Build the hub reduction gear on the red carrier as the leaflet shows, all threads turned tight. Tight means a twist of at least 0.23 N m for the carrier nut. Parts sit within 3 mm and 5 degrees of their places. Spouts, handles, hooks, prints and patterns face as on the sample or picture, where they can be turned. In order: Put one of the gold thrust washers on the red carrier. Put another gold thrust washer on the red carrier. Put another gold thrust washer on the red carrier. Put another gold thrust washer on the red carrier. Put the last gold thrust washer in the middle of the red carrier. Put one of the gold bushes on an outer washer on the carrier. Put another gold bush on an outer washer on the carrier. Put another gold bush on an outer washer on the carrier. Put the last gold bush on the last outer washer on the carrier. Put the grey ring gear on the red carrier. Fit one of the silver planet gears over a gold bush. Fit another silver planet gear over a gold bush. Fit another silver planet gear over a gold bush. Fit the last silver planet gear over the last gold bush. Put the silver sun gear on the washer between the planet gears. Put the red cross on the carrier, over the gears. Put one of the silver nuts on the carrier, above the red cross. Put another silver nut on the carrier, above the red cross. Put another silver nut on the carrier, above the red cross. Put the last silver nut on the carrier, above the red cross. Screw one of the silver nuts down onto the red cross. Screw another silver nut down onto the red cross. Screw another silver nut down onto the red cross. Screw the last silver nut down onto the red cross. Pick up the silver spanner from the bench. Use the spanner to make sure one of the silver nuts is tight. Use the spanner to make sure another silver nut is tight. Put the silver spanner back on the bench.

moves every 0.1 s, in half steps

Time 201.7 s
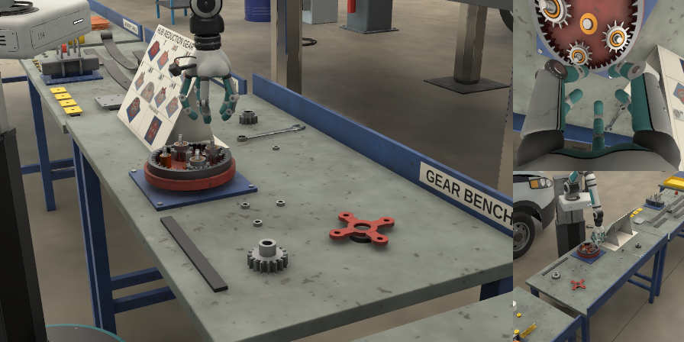C521 R471606621500600500513500599059t500463647i535489647m522531647r478531647l465489647e423454617

R585518542500498500500
R576520552
R561518562
R548518572
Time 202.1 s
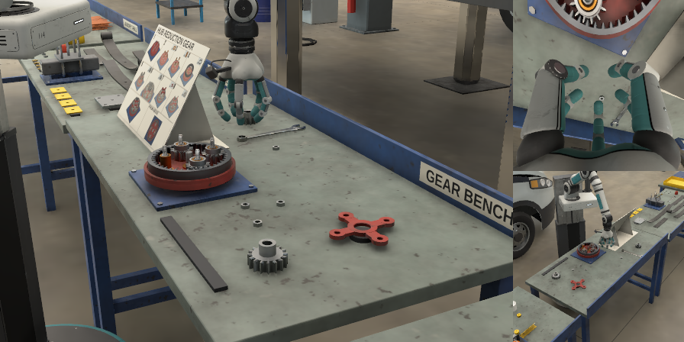C521 R490611633499600499512501599059t500463647i535489647m522531647r478531647l465489647e432465623

R535516581
R526516589
R515516597
R507516604
